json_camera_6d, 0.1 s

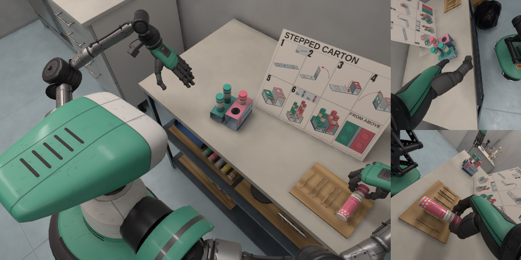R 479 177 806, 10 53 84, -70 -57 44, 23, tips 15 28 124, 24 66 125, 6 66 125, -10 42 56, -22 42 51. L -116 -191 1020, -22 47 86, -93 -36 -4, 62, tips 90 -72 73, 27 -144 97, 4 -153 102, -18 -144 98, -39 -125 83. Base. Camera 878, -10 -56 -82
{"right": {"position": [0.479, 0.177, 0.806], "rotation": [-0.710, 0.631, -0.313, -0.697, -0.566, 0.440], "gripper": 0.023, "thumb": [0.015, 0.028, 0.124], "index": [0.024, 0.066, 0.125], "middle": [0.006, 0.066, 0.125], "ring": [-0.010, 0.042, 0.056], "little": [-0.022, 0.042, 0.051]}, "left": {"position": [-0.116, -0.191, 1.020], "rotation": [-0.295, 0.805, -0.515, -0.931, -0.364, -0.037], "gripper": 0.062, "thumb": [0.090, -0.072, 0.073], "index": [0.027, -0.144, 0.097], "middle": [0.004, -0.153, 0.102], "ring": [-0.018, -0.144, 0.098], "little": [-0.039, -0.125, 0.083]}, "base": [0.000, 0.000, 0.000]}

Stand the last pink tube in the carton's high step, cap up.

{"right": {"position": [0.445, 0.126, 0.797], "rotation": [-0.617, 0.748, -0.244, -0.776, -0.527, 0.346], "gripper": 0.008, "thumb": [0.018, 0.059, 0.111], "index": [0.022, 0.050, 0.120], "middle": [0.006, 0.050, 0.118], "ring": [-0.011, 0.043, 0.056], "little": [-0.021, 0.041, 0.052]}, "left": {"position": [-0.116, -0.191, 1.020], "rotation": [-0.295, 0.805, -0.515, -0.931, -0.364, -0.036], "gripper": 0.062, "thumb": [0.090, -0.072, 0.073], "index": [0.027, -0.144, 0.096], "middle": [0.004, -0.153, 0.102], "ring": [-0.018, -0.144, 0.098], "little": [-0.039, -0.125, 0.083]}, "base": [0.000, 0.000, 0.000]}
